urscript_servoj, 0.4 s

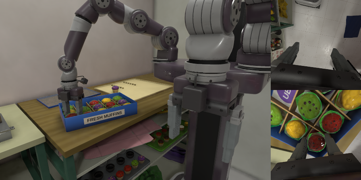R joints 25 64 -11 100 0 27 -55, 463 -377 56, 0 0 -100, -49 87 0, 51. L joints -2 32 12 101 0 36 2, 466 175 172, 0 0 -100, 0 100 0, 94. Torso joints 746. Base. Camera 747 283 358, -68 -67 -28, -70 72 -2
servoj([0.4392, 1.1162, -0.1892, 1.7478, 0.0057, 0.4679, -0.9573]) # right
rq_move(116) # right
servoj([-0.0335, 0.5532, 0.2059, 1.7571, -0.0015, 0.6250, 0.0346]) # left
rq_move(0) # left
set_torso([0.746])
set_base([0.000, 0.000, 0.0000])

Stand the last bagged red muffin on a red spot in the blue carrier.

servoj([0.4380, 1.1224, -0.1875, 1.7426, 0.0044, 0.4644, -0.9548]) # right
rq_move(123) # right
servoj([-0.0338, 0.5552, 0.2053, 1.7549, -0.0018, 0.6266, 0.0352]) # left
set_base([0.000, 0.000, 0.0001])
